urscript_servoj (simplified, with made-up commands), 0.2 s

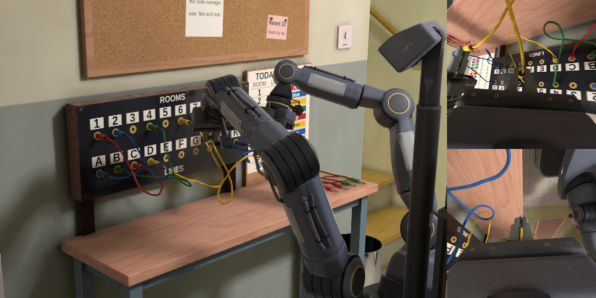R joints -15 28 32 62 -10 94 -49, 435 13 207, -5 40 -92, -100 -5 3, 5. L joints -81 -10 -57 85 -16 59 -15, 478 183 269, 65 -41 -64, 54 84 0, 12. Torso joints 255. Base. Camera -695 1277 630, 70 -68 -24, -70 -72 0
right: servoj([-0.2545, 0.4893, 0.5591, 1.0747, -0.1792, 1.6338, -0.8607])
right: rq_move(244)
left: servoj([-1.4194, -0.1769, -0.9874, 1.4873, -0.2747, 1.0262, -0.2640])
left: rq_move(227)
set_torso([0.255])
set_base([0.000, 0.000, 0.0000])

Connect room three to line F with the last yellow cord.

right: servoj([-0.3236, 0.6112, 0.5884, 0.9651, -0.1975, 1.6543, -0.9376])
right: rq_move(255)
left: servoj([-1.3372, -0.1937, -0.9444, 1.4465, -0.3839, 1.0522, -0.1543])
left: rq_move(255)
set_base([0.000, 0.000, 0.0002])
